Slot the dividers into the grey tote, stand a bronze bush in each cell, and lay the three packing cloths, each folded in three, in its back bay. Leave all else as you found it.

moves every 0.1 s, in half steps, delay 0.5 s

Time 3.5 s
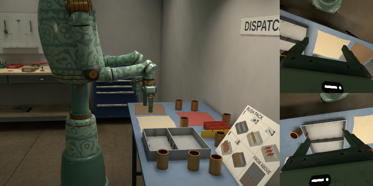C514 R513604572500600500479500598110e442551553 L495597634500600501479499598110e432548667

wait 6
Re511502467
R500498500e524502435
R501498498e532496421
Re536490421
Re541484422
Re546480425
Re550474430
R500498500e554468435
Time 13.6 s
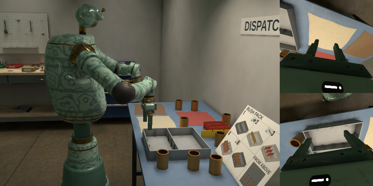C514 R512623559500600500483500599110e483562493 L507614649526597504483500599050e462570712

B517518427
B518519423
B519520420
B520521418
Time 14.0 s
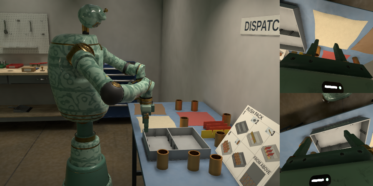C514 R508623552500600500497500600110e471562490 L516614641526597501497500600050e481570710

B520521416
L500500500 B520521414
B520521415
B520521416
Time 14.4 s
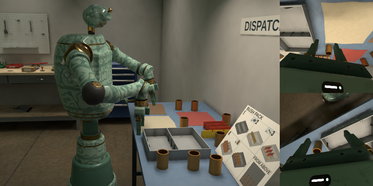C514 R501623542500600500518500598110e452562489 L528614628526597495518500598050e508570702

B520520418
B519520421
B518519425
B516517430
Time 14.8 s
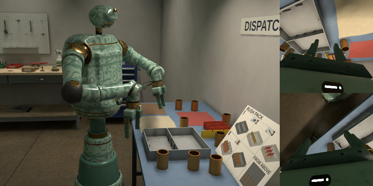C514 R491623533500600500542500591110e430562493 L538614609524597489542500591050e536570686

B515516435
B514515441
B512514448
B510512455
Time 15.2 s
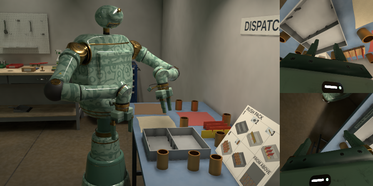C514 R479623526500600500562500578110e411562502 L543614589520597484562500578050e560570664

B509509463
B507507471
B505505479
B502503488
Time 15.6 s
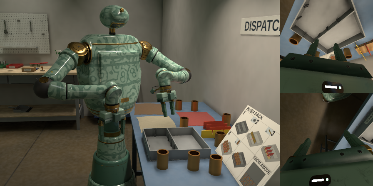C514 R468623522500600500576500565110e397562513 L544614572517597480576500565050e574570642

hold
hold
hold
hold
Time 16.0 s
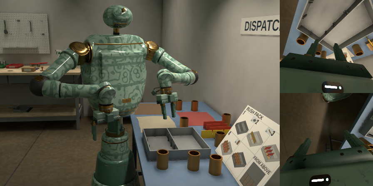C514 R462624521500600500583500556110e390562520 L542614562514597478583500556050e581570628

hold
hold
L508494498498498499503
L519490495496494495508
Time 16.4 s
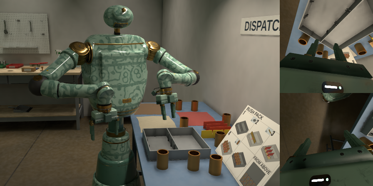C514 R461623522500600500584500554110e388562522 L542614561514597478584500554050e582570626

L536482491493490493500
L551476489490488489508
L565468486487484487500
L576462483485480486508
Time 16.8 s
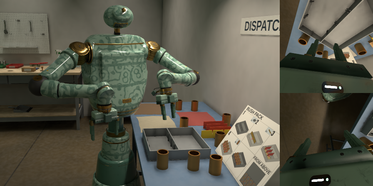C514 R461623522500600500584500554110e388562522 L542614560514597478584500554050e582570626

L581460482484478483500
L582460480484478483508
L581460482484478483500
L580460484484478483506
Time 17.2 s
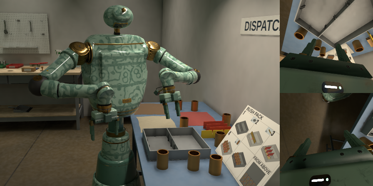C514 R461624522500600500584500554110e388562522 L549610559520595474581499559066e584568628

L569462486485482486500
L558470489488484488500
L542478493492488490500
L526486495494492494500
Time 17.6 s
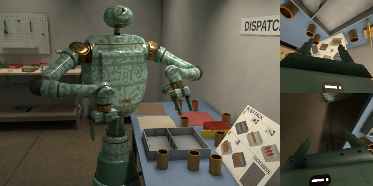C514 R461624522500600500584500554110e388562522 L568601554536588468569498572082e588562632

L512492496
L503496499498500499503
hold
hold
